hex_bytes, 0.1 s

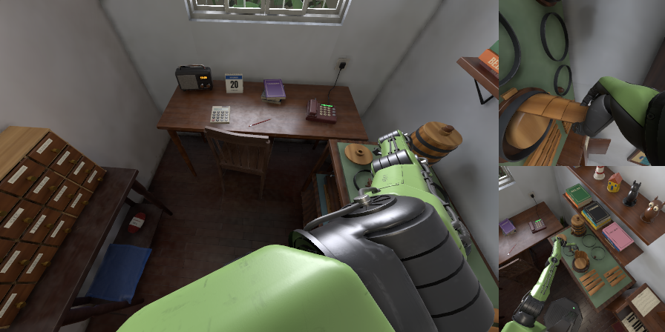R 620 612 265, -6 58 -81, 100 1 -7, 20, tips 15 23 124, 16 71 125, 6 45 63, -10 43 56. Base. Camera 1589, 0 84 54, 100 0 0

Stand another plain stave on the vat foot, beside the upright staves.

8017E380080A7F7806F3B800800800800800800800800800800800800800800800
